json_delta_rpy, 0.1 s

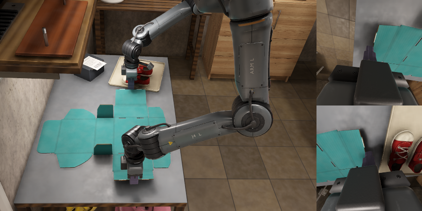R 246 -261 54, 0 -1 -100, -2 -100 1, 0. L 258 272 54, 0 1 -100, -2 -100 -1, 0. Base. Camera 314 908 964, -13 -74 -66, -99 11 8

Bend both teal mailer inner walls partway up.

{"right": {"position": {"x": 0.3, "y": -6.9, "z": -4.9}}, "left": {"position": {"x": 0.7, "y": 6.6, "z": -5.7}, "grip": 0.05}}
